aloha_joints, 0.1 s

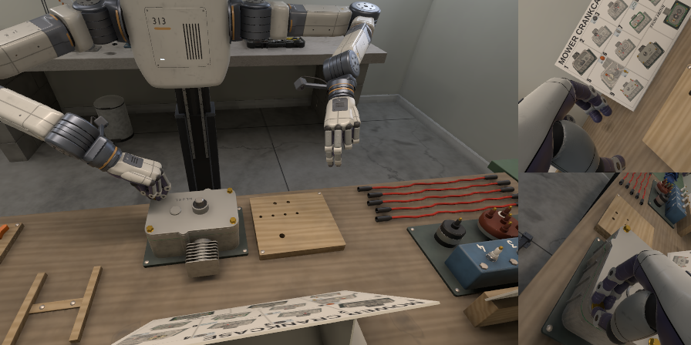R joints 77 47 -96 106 104 -46 -44, 458 -87 115, 0 4 -100, -2 100 4, 2, tips 16 39 122, 23 56 124, 6 57 124, -10 40 61, -21 40 55. L joints 88 93 -99 127 51 -34 24, 489 361 218, 32 10 -94, -86 44 -25, 50, tips 15 -15 124, 24 -79 126, 6 -79 125, -10 -40 66, -21 -39 60. Torso joints 784. Base. Camera 991 81 604, -76 14 -63, 16 99 3
[1.527, 1.618, -1.724, 2.220, 0.899, -0.598, 0.422, 0.52, 0.015, -0.015, 0.124, 0.024, -0.079, 0.126, 0.006, -0.079, 0.125, -0.010, -0.040, 0.066, -0.021, -0.039, 0.060, 1.345, 0.828, -1.675, 1.858, 1.807, -0.798, -0.762, 0.02, 0.016, 0.039, 0.122, 0.023, 0.056, 0.124, 0.006, 0.057, 0.124, -0.010, 0.040, 0.061, -0.021, 0.040, 0.055, 0.784, 0.000, 0.000, 0.000]

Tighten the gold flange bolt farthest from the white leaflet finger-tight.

[1.527, 1.613, -1.723, 2.214, 0.903, -0.599, 0.419, 0.52, 0.015, -0.015, 0.124, 0.023, -0.080, 0.126, 0.006, -0.080, 0.125, -0.010, -0.040, 0.065, -0.021, -0.039, 0.059, 1.365, 0.865, -1.741, 1.958, 1.522, -0.665, -0.312, 0.00, 0.016, 0.042, 0.121, 0.023, 0.055, 0.124, 0.007, 0.056, 0.124, -0.010, 0.040, 0.058, -0.021, 0.040, 0.053, 0.783, 0.000, 0.000, 0.001]
